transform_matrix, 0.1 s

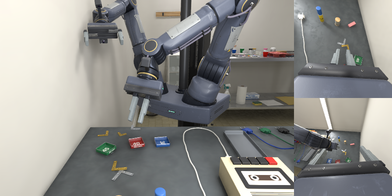R 471 -34 354, 53 75 -39, 82 -58 1, 110. L 545 178 140, 58 14 -80, 41 -90 14, 20. Camera 928 558 379, -72 -62 -31, -65 76 -3
right matrix: 0.218 0.818 0.533 0.471 0.326 -0.576 0.750 -0.034 0.920 0.010 -0.392 0.354; gripper: 0.110
left matrix: 0.702 0.410 0.583 0.545 0.411 -0.901 0.139 0.178 0.582 0.142 -0.801 0.140; gripper: 0.020

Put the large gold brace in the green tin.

right matrix: 0.217 0.819 0.532 0.471 0.326 -0.574 0.751 -0.035 0.920 0.010 -0.391 0.354
left matrix: 0.721 0.532 0.443 0.578 0.503 -0.842 0.194 0.154 0.476 0.083 -0.875 0.108
